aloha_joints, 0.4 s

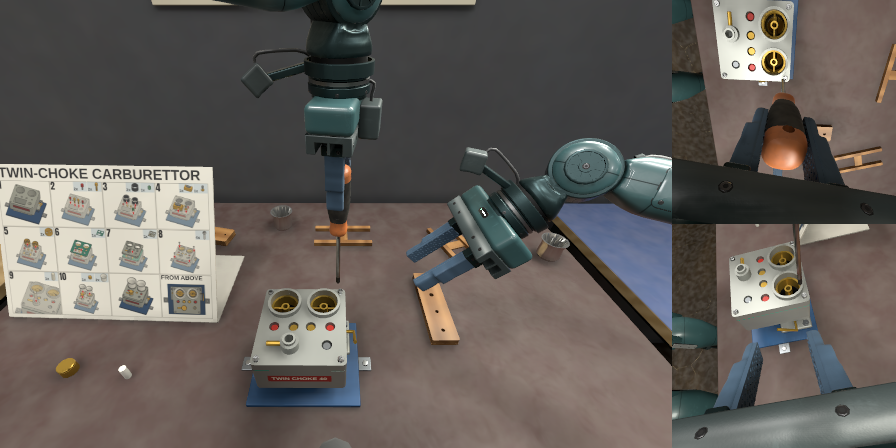R joints 96 62 -94 114 125 -55 -48, 415 -118 218, 1 72 -70, 100 0 1, 43. L joints 133 6 -119 79 138 -81 137, 450 -4 317, -1 0 -100, 98 -19 -1, 31. Torso joints 376. Base. Head 0 37. Camera 116 -1 518, 80 0 -60, 0 -100 0
[2.328, 0.099, -2.071, 1.381, 2.401, -1.421, 2.392, 0.28, 1.668, 1.074, -1.646, 1.989, 2.176, -0.957, -0.845, 0.39, 0.376, 0.000, 0.000, 0.000, -0.002, 0.646]

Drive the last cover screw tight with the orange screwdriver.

[2.310, 0.088, -2.084, 1.390, 2.385, -1.386, 2.583, 0.00, 1.668, 1.074, -1.645, 1.989, 2.176, -0.957, -0.846, 0.39, 0.376, 0.000, 0.000, 0.000, -0.002, 0.646]
